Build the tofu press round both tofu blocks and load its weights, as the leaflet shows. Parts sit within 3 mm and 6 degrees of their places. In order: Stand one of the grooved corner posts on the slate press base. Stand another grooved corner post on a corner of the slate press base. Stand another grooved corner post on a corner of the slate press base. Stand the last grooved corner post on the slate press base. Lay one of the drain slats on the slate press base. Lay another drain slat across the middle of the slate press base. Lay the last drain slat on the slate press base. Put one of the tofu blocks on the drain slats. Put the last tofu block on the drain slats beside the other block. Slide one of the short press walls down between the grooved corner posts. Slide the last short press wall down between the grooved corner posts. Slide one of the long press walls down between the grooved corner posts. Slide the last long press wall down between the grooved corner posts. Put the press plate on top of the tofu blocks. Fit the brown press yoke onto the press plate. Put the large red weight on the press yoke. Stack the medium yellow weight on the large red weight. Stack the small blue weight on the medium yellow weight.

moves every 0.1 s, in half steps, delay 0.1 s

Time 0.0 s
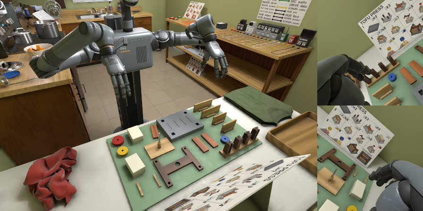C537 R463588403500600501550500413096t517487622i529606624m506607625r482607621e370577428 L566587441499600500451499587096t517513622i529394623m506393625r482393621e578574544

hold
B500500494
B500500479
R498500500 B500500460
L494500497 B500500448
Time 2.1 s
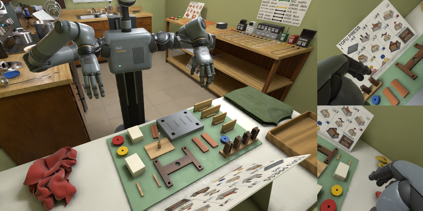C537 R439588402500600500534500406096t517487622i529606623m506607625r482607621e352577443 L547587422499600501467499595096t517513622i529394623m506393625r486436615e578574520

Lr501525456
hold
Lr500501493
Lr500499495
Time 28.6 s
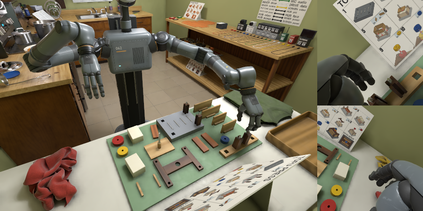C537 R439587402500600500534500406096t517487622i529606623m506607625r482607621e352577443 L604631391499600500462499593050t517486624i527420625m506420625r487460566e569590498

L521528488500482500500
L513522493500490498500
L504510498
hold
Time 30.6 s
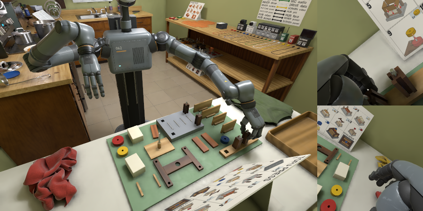C537 R439587402500600500534500406096t517487622i529606623m506607625r482607621e352577443 L608645389499600500451499587020t516475624i525439626m506439626r487460566e566595495

Lt503473490i499513495m500511494
Lt502478493i499512496m500510496r500500497
Lt502484496i499510497m500508497r500500497
hold
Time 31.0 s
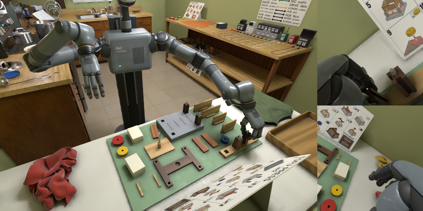C537 R439588402500600500534500406096t517487622i529606623m506607625r482607621e352577443 L608645389499600500451499587017t516472623i525438625m506439624r487460563e566595495

L500496500t502484495r500500497
L500482500t502483495e504488504
L500462502e509478507
L496440502500502500500r500499498
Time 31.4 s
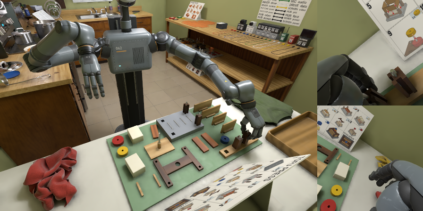C537 R440588402500600501534500406096t517487622i529606623m506607625r482607621e352577443 L608643389500600500451499587017t516472623i525438625m506439625r487460559e567593495

L490426501500506500500
L472416503500514500500
L451414506500524502500r500499499
L437430506500532502500t502482494i499510496r500499499
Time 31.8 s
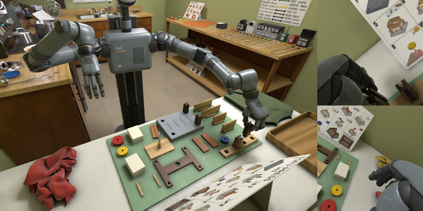C537 R439588402500600501534500406096t517487622i529606623m506607625r482607621e352577443 L604626389500600500458500591017t516472623i525438625m506439625r487459558e570587498

L431450508500536500500t503479494i499512496m500510496r500499499
L427468508500538500500t503477492i499513495m500511495r500499499
L427478508502538500500t503476492
L427486508502538502500
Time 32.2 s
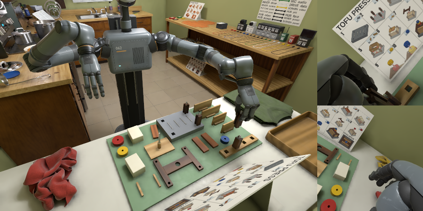C537 R439587402500600501534500406096t517487622i529606623m506607625r482607621e352577443 L589616391500600500484500599017t517472623i525439625m506439624r486457557e572586502

L427492508500538502500e505494509
L425498507500538502500
L425500507500538500500
L427504508500538500500
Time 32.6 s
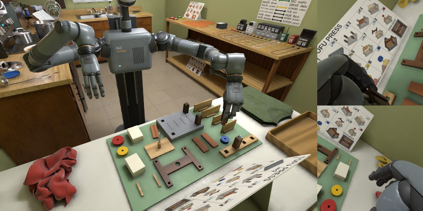C537 R439587402500600501534500406096t517487622i529606623m506607625r482607621e352577443 L575614393500600500509500600017t517472623i525439625m506439624r486457556e572585504

L427506508502538502500
L427510508502538502500
L427512508500536500500
L427516508500536500500t503479493i499512496m500510496
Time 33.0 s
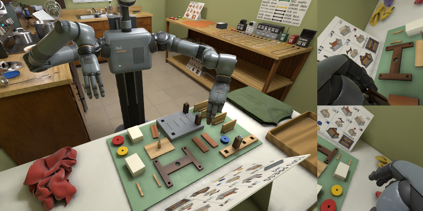C537 R439588402500600501534500406096t517487622i529606623m506607625r482607621e352577443 L556616395500600500541500591017t517472623i525439625m506439624r486457556e571588503

L427518508500538500500t502484495i499509497m500507497
L429520508500538500500
L427524506502536502500
L427528508502536502500t502483495
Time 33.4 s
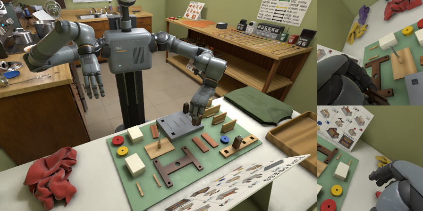C537 R439588402500600500534500406096t517487622i529606623m506607625r482607621e352577443 L540620397500600500565500576017t516472623i525439625m506439625r486457556e569591499

L429532508500536500500
L431538506500536500500
L437542506500532500500
L455540504500522500500e487514487
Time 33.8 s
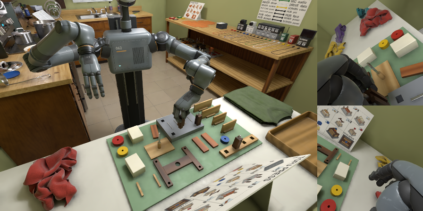C537 R439587402500600500534500406096t517487622i529606623m506607625r482607621e352577443 L525628398500600500583500556017t517472623i525439625m506439625r486457556e565596494

L476534502500512500500e493508493
L492518501
L498506502500502502500
hold
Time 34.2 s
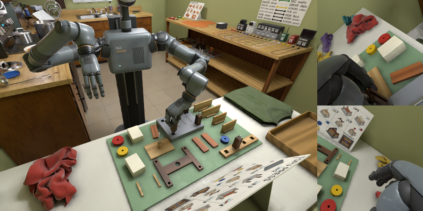C537 R439588402500600500534500406096t517487622i529606623m506607625r482607621e352577443 L520634399500600500587500549017t517472623i525439625m506439625r486457556e564597493

L500500500500500500500
hold
L500504500502502498500
L500508500502504496500
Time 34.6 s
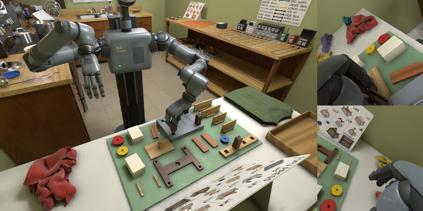C537 R439588402500600500534500406096t517487622i529606623m506607625r482607621e352577443 L520634399500600501588500548017t517472623i525439625m506439625r486457556e563597493

L498510500502504496500
L498512500
L500510500
L502508500
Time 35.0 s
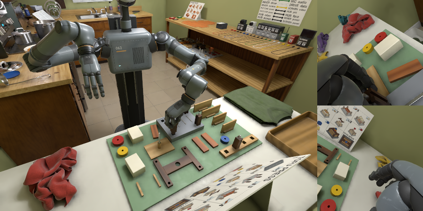C537 R439588402500600500534500406096t517487622i529606623m506607625r482607621e352577443 L520637399502600502589498546017t517472623i525439625m506439625r486457556e563598492

L502506500
L500508502
L500508502
L500506500
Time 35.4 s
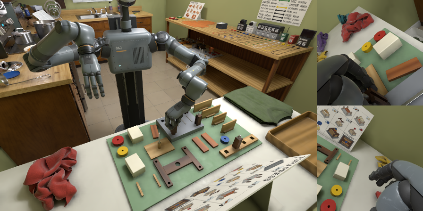C537 R439588402500600500534500406096t517487622i529606623m506607625r482607621e352577443 L520639399502600502589498546017t517472623i525439625m506439625r486457556e563598492

L500504500
hold
hold
hold
L500504500
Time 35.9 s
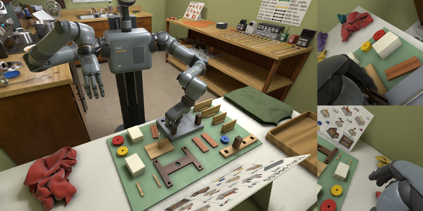C537 R439588402500600500534500406096t517487622i529606623m506607625r482607621e352577443 L520639399502600502589498546017t517472623i525439625m506439625r486457556e563599492

L500512500
L500512500
L500508500
hold
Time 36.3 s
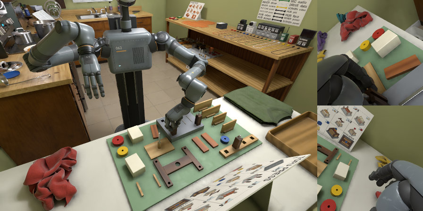C537 R439588402500600500534500406096t517487622i529606623m506607625r482607621e352577443 L520641399502600502589498546017t517472623i525439625m506439625r486457556e562599492

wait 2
Lt501492498i500505498m500504498
Lt500499500i500501500m500501500
Lt500501500i500499500m500499500
Lt500501500i500498500m500498500
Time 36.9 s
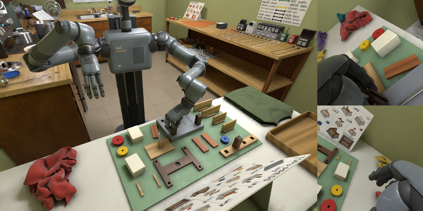C537 R439587402500600500534500406096t517487622i529606623m506607625r482607621e352577443 L520641399502600502589498546021t516474623i525437625m506438625r486457556e562599492

Lt500501500i500498500m500498500
Lt500502500i500497500m500497500
Lt500508500i501490500m500490500r500501504
Lt500513500i501485500m500485500r500503506
Li501487500m500486500r500503507
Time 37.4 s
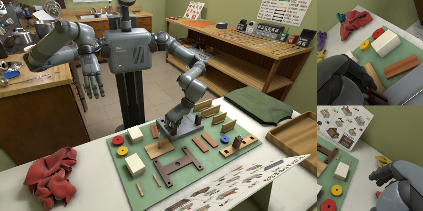C537 R439588402500600500534500406096t517487622i529606623m506607625r482607621e352577443 L520641399502600502589498546032t516479623i526430625m506431625r487458558e562599492

Lt500505500r500501506
Lr500500504
Lr500500503
hold
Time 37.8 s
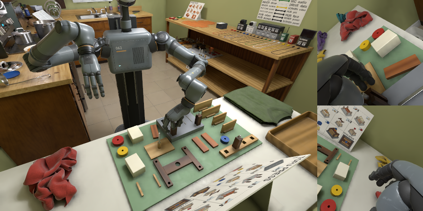C537 R439588402500600500534500406096t517487622i529606623m506607625r482607621e352577443 L520641399502600502589498546050t516486623i527420625m506420625r487460566e562599492

Lr500500501
L500498500
hold
L500488500
L500470500
L510448499500494500500
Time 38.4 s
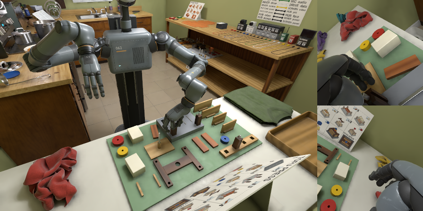C537 R439588402500600500534500406096t517487622i529606623m506607625r482607621e352577443 L520640399502600502589498546050t516486623i527420625m506420625r487460567e563598492

L529430495500482500500
L545430490500472500500
L555446489500466500500
L561464487500462500500
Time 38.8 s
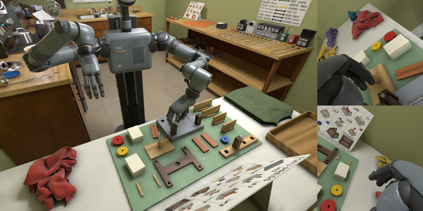C537 R439587402500600500534500406096t517487622i529606623m506607625r482607621e352577443 L526627397501600502582498557050t516486623i527420625m506420625r487460567e565594493

L564476486500462500500
L563486488500462500500e515484517
L563490488498462500500
L563492488498462500500
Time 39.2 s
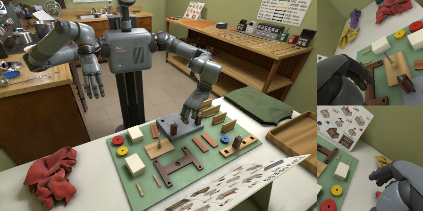C537 R439588402500600500534500406096t517487622i529606623m506607625r482607621e352577443 L541621394501600503560498580050t516486623i527420625m506420625r487460567e569590498

L563496488498462500500
L563502488500462500500
L562504485500462500500
L562504485498462500500
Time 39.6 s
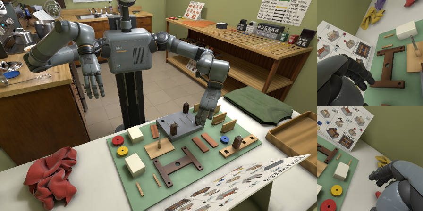C537 R439587402500600500534500406096t517487622i529606623m506607625r482607621e352577443 L555621391499600502534498594050t516486623i527420625m506420625r487460567e570589499

L561506487498462498500
L563508488498462498500
L563510488498462500500
L561514487498462500500
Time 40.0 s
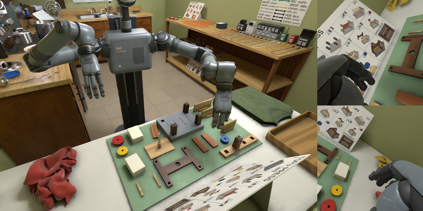C537 R439587402500600500534500406096t517487622i529606623m506607625r482607621e352577443 L569622388499600501505499600050t516486623i527420625m506420625r487460567e570589499

L562516485500462498500
L562518485500462498500
L561522487498462500500
L559526487498464498500
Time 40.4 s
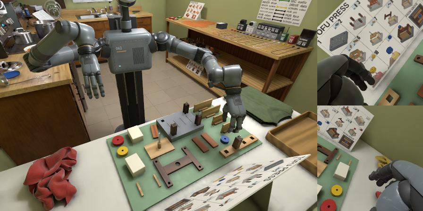C537 R439588402500600500534500406096t517487622i529606623m506607625r482607621e352577443 L583626384499600501476499597050t516486623i527420625m506420625r487460567e568590496

L557532487500466498500e484502476
L547536490500470498500e486502479
L529536493498480498500
L514526495498490498500
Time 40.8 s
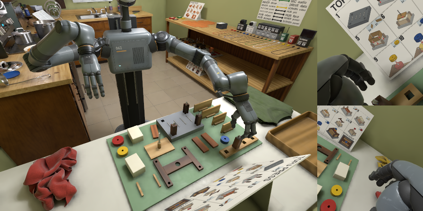C537 R439588402500600500534500406096t517487622i529606623m506607625r482607621e352577443 L594633382499600501454499589050t516486623i527420625m506420625r487460567e565591492

hold
L502502500500500500500
hold
hold
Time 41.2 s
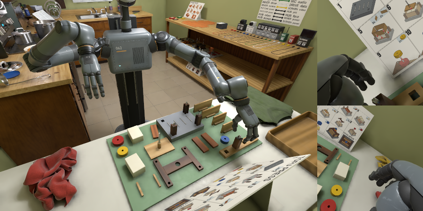C537 R439588402500600500534500406096t517487622i529606623m506607625r482607621e352577443 L595636382500600501451499587050t516486623i527420625m506420625r487460567e564592491

L498512500t500495500i500505500m500505500
L498524502
L498532502t500495500i499506500m500506500
L498532500500502500500t500496500i499506500m500506500
